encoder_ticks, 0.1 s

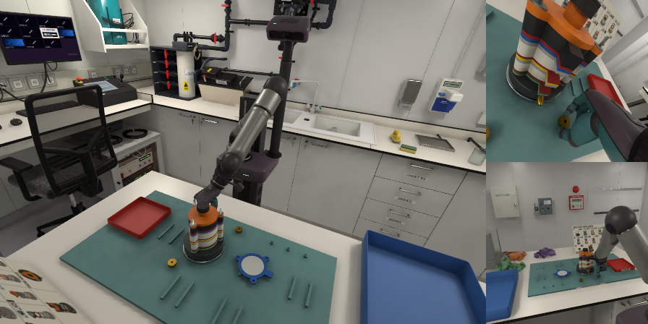R joints -64 35 -54 118 -1 14 53, 505 81 30, 0 0 -100, 87 -49 0, 12, tips 15 28 125, 15 65 126, 7 45 63, -10 43 56, -22 42 51. Torso joints 696. Base. Camera 1087 473 661, -81 -35 -47, -43 90 6
1319,2449,1436,3389,2036,2210,2647,12,15,28,125,15,65,126,7,45,63,-10,43,56,-22,42,51,696,0,0,2048

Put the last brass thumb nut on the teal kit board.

1319,2449,1435,3390,2036,2210,2647,16,15,24,125,16,69,126,6,45,63,-10,43,56,-22,42,51,696,0,0,2048
